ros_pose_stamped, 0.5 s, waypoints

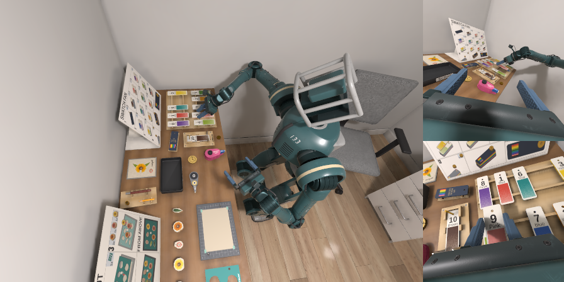R 494 -317 78, 68 0 -73, 0 -100 0, 41. L 361 103 186, 46 -89 -7, -88 -46 9, 110. Base. Camera 585 491 1004, -13 -54 -83, -99 12 7
right_pose: {position: {x: 0.4938, y: -0.3171, z: 0.0779}, orientation: {x: 0.931, y: 0.002, z: 0.366, w: 0.001}}
right_gripper: {position: 0.0407}
left_pose: {position: {x: 0.3606, y: 0.1034, z: 0.1860}, orientation: {x: 0.642, y: -0.351, z: 0.565, w: 0.382}}
left_gripper: {position: 0.1100}
base: {forward: 0.0000, left: 0.0000, turn_left: 0.000}

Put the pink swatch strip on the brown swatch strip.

right_pose: {position: {x: 0.5203, y: -0.2016, z: 0.0754}, orientation: {x: 0.930, y: 0.002, z: 0.367, w: 0.001}}
right_gripper: {position: 0.0319}
left_pose: {position: {x: 0.3605, y: 0.1036, z: 0.1861}, orientation: {x: 0.641, y: -0.351, z: 0.565, w: 0.382}}
base: {forward: -0.0002, left: 0.0000, turn_left: 0.000}
